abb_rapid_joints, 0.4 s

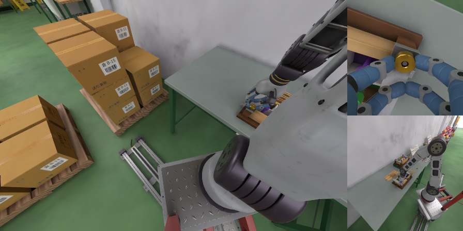R joints 46 11 138 4 25 -106, 557 -268 98, 10 -6 -99, 56 83 0, 20, tips 18 -18 146, 18 18 146, -18 5 142, -18 -6 142. Torso joints 381. Base. Camera 292 175 519, 54 -12 -83, -21 -98 0
MoveAbsJ [46.5,10.9,138.1,4.0,24.5,-105.9], vmax, fine, tool0;
g_MoveTo 20.0;
Set_thumb [18.2,-17.9,146.2];
Set_index [18.4,18.1,146.4];
Set_middle [-18.4,5.5,141.7];
Set_ring [-18.4,-5.7,141.7];
Set_torso [380.8];
Set_base [0.0,0.0,0.0];

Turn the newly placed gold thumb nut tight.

MoveAbsJ [44.7,11.0,137.9,-8.9,25.7,-48.7], vmax, fine, tool0;
g_MoveTo 5.4;
Set_thumb [18.3,-0.3,139.2];
Set_index [18.4,-7.9,135.4];
Set_middle [-18.4,-6.2,136.7];
Set_ring [-18.4,5.8,136.9];
